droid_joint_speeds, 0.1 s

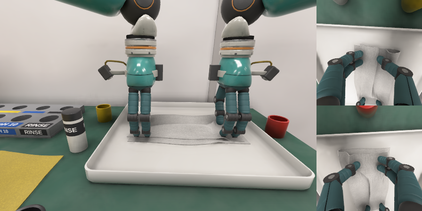R joints 102 57 -85 99 -88 77 66, 503 -152 842, -2 -1 -100, -100 4 2, 39, tips 0 -30 145, 12 27 146, -12 26 146. L joints 108 40 -87 90 -86 77 70, 498 33 843, -2 1 -100, 100 -5 -2, 31, tips 0 26 146, 12 -22 147, -12 -22 147. Torso joints 426. Base. Head 0 20. Camera 195 0 1001, 94 0 -34, 0 -100 0

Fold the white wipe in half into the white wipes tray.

[0.01, 0.00, 0.00, -0.01, 0.01, 0.01, 0.00, 0.58, 0.000, 0.000, 0.000, 0.000, 0.021, -0.001, 0.000, 0.020, -0.001, 0.00, 0.01, 0.00, 0.05, -0.01, 0.00, 0.04, 0.66, 0.000, 0.014, 0.004, 0.000, -0.013, 0.000, 0.000, -0.013, 0.000, 0.000, 0.000, 0.000, 0.00, 0.00, 0.00]
